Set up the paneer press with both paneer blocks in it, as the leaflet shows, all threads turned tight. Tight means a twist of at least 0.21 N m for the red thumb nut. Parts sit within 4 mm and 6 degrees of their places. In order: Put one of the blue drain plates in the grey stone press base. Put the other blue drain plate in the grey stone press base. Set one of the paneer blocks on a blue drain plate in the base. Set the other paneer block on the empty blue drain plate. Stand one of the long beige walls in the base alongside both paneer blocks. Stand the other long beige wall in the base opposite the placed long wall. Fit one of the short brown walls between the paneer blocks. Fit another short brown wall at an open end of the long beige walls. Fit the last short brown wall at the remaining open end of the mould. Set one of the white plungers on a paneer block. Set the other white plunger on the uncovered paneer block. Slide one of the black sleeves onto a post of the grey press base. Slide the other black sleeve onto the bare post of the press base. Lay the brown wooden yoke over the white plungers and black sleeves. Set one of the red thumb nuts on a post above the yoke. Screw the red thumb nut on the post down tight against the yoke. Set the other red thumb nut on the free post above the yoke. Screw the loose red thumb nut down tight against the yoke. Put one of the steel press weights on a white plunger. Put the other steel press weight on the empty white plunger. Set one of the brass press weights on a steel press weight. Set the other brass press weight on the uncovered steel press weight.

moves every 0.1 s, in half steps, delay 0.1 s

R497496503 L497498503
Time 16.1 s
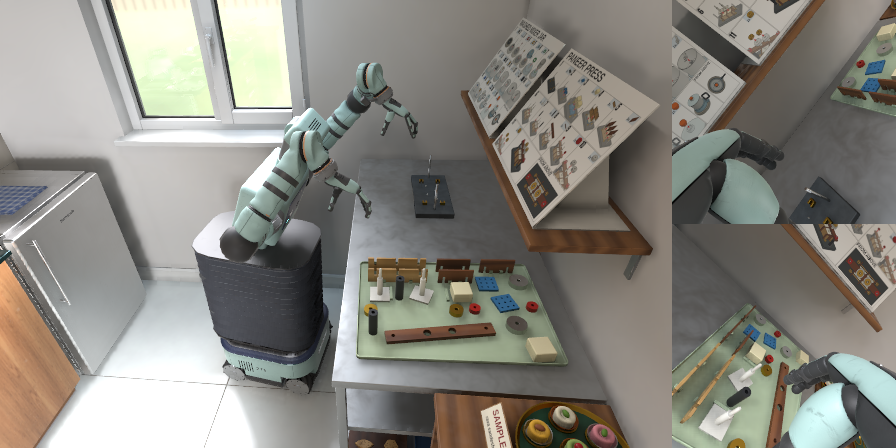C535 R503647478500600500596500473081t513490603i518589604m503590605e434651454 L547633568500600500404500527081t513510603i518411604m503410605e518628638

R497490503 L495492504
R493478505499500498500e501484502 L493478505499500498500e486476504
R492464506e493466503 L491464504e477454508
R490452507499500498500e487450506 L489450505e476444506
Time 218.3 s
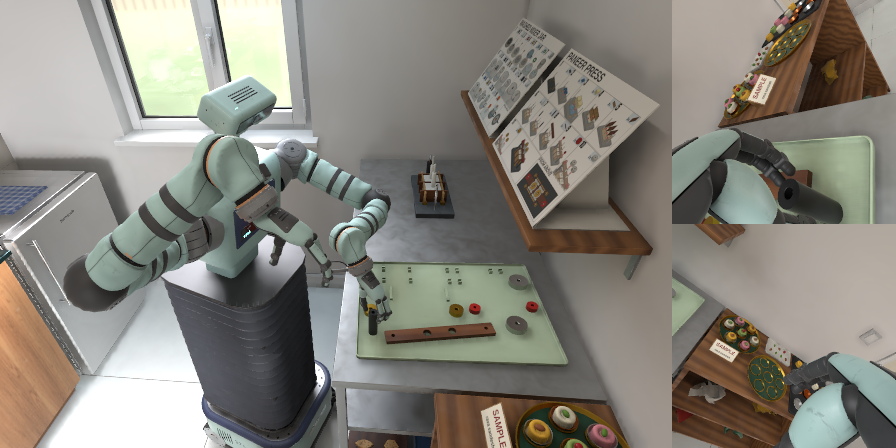C535 R480609377500600500589500454081t513490603i518589604m503590605e401607373 L516699436500600500431500572031t512483605i520439605m505439606e525670523

Lt501494499i499503500m500503499
Lt501489497i499504499m500504498
Lt502484495i499507498m500507497
Lt501485495m500508497
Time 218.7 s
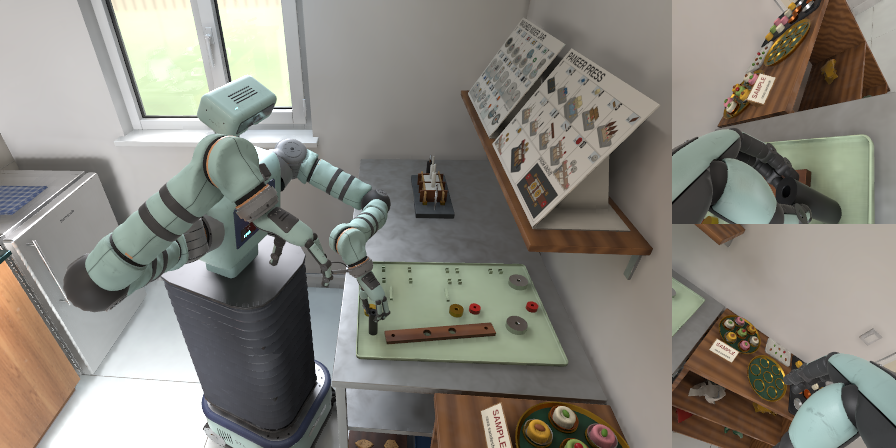C535 R480609377500600500589500454081t513490603i518589604m503590605e401607373 L516699436500600500431500572018t513475604i520444606m505444605e525670523

L499494503i499509497m500508497
L501478506
L507460517
L518452542500502500500
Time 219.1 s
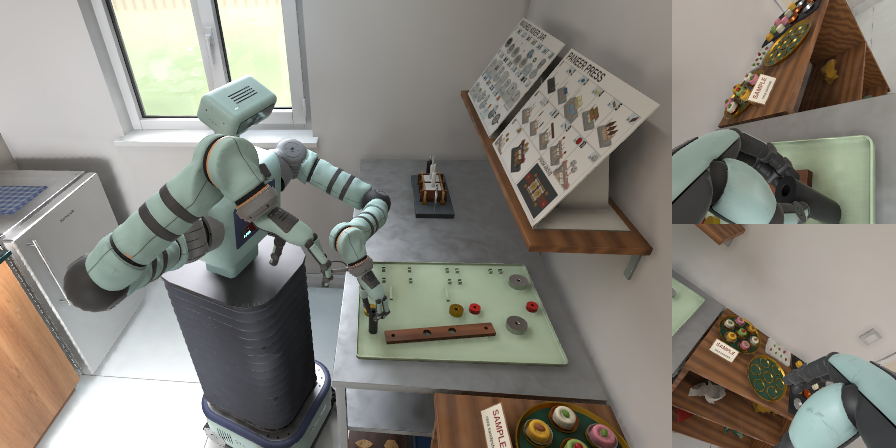C535 R480609377500600500589500454081t513490603i518589604m503590605e401607373 L516698437500600500431500572016t513474604i520445605m505445605e525669523

L532452569500504500500
L539460585500506500500
L544470592500508500500
L545476594501508502500e508498599
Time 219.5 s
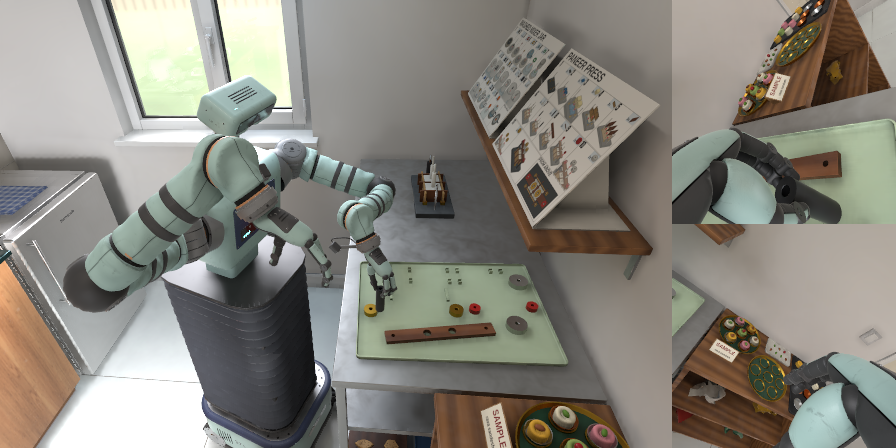C535 R480609377500600500589500454081t513490603i518589604m503590605e401607373 L522688449500600500433501574016t513474604i520446605m505445605e530664536

L545478594501506502500
L546480596502506499500
L546480596502506499500
L546482596500506500500
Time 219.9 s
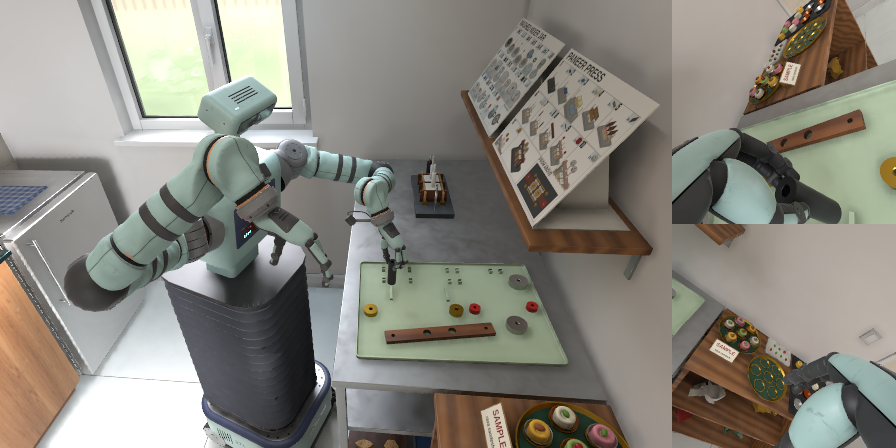C535 R481609377500600500589500454081t513490603i518589604m503590605e401607373 L533684470500600499437501578016t513474604i520446605m505445605e531663559

L545480594500508500500e471488593
L545480594502506499500e468486586
L545480594502506499500e463480581
L544480592503506501500e461478576
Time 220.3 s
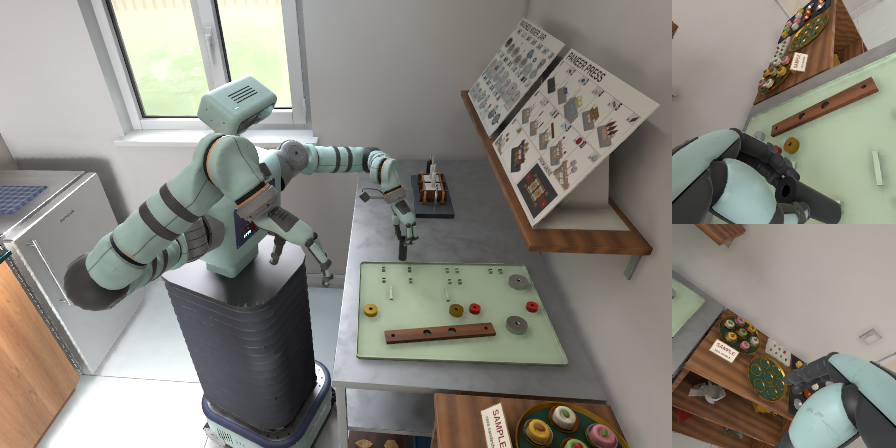C535 R481608378500600500589500454081t513490603i518589604m503590605e401607373 L543680491500600499441501581016t513474604i520446605m505445605e524659580

L544480592501506502500e460476568
L544482592500506500500e460476559
L545480594502506499500e462478549
L544480592502506499500e464484542
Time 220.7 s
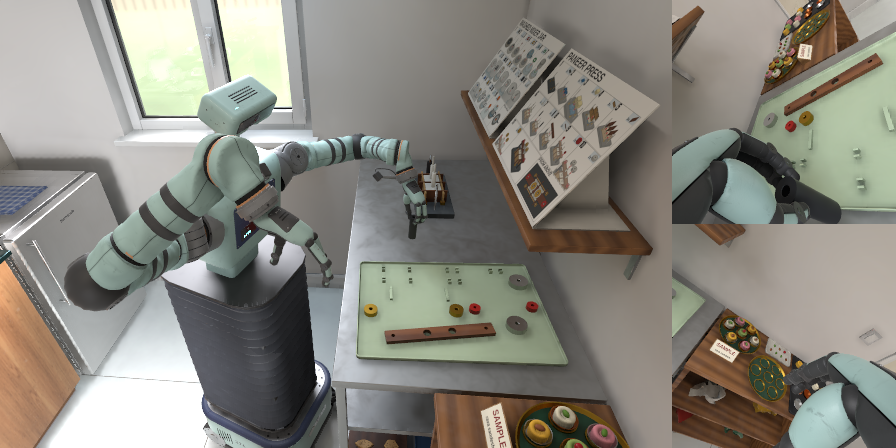C535 R481609378500600500589500454081t513490603i518589604m503590605e401607373 L553676511500600499445501584016t513474604i520446605m505445605e515654597

L544480590502508499500e469488533
L544480592502508499500e475492524
L544480592502506499500e483494516
L543482593502506499500
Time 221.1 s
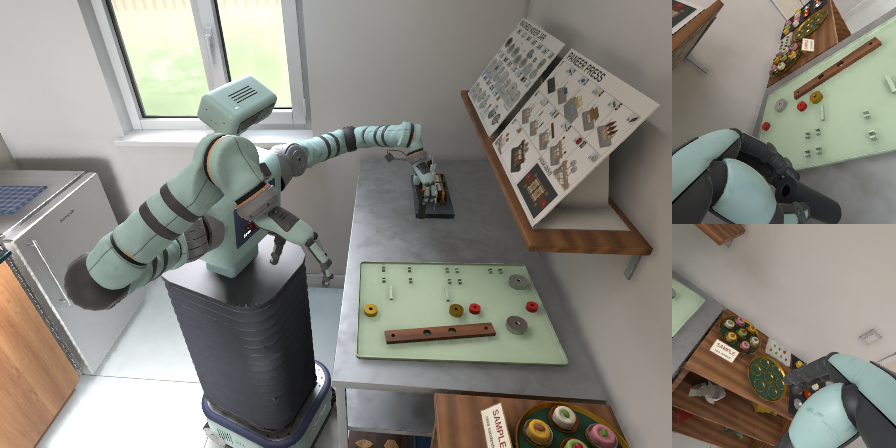C535 R481608378500600500589500454081t513490603i518589604m503590605e401607373 L564672532500600499450501587016t513474604i520446605m505445605e507651605

L543482593502506499500
L544480592503506501500
L544482590503506501500
L544484590502508499500
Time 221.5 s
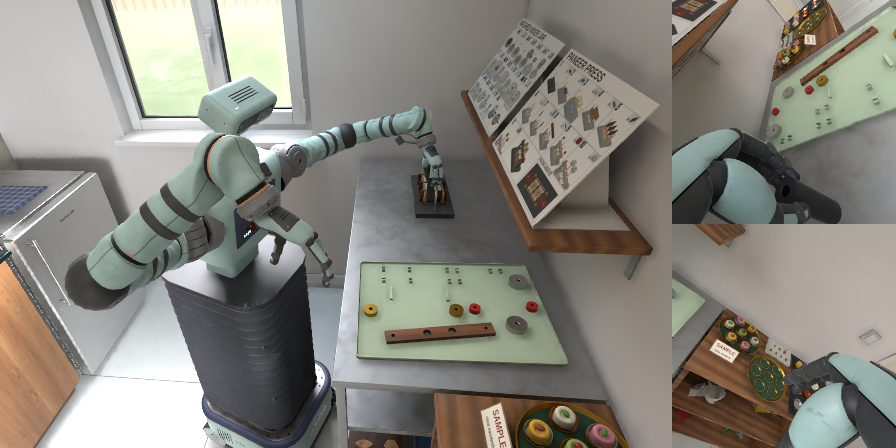C535 R481608378500600500589500454081t513490603i518589604m503590605e401607373 L574668553500600499455501589016t513474604i520446605m505445605e505649607

L542486586502508499500
L532492569
L521500548503502501500
L509502525
